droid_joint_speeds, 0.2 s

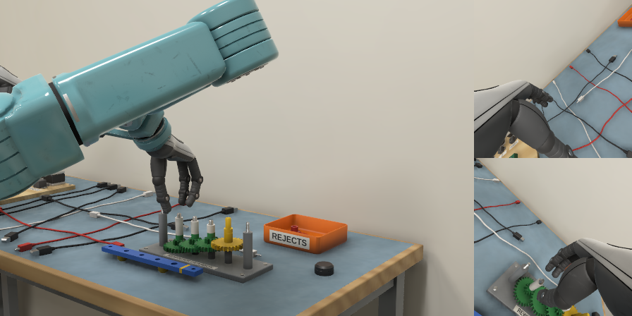R joints 128 29 -115 119 61 -69 99, 525 -89 102, 7 1 -100, 100 1 7, 33, tips 15 23 125, 24 71 126, 6 71 126. L joints 79 63 -33 129 72 -105 51, 460 292 206, 0 0 -100, -100 0 0, 96, tips 15 12 123, 21 -106 124, 4 -106 125. Torso joints 224. Base. Camera -269 -860 375, 77 61 -17, 62 -78 -1

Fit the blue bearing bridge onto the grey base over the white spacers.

[0.08, 0.05, -0.07, 0.51, 0.00, -0.15, 0.33, 0.65, 0.000, 0.000, 0.000, 0.000, 0.000, 0.000, 0.000, 0.000, 0.000, 0.01, -0.01, 0.00, -0.01, 0.00, -0.01, 0.00, 0.00, 0.000, 0.000, 0.000, 0.000, 0.000, 0.000, 0.000, 0.000, 0.000, -0.002, 0.000, 0.000, 0.00]
